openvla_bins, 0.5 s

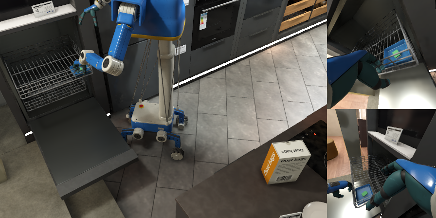R -527 -597 2041, -13 97 20, -98 -16 15, 96, tips 15 -12 123, 21 106 124, 4 106 125. L -582 -264 2070, -5 68 73, 86 40 -31, 32, tips 15 -23 124, 20 -69 125, 4 -71 125. Base. Camera 2167, 0 -71 -71

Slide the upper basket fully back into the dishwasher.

128 128 128 128 128 128 255 128 128 128 128 128 128 128 128 128 77 71 184 133 133 144 91 128 128 128 129 127 129 128 128 128 128 128 128
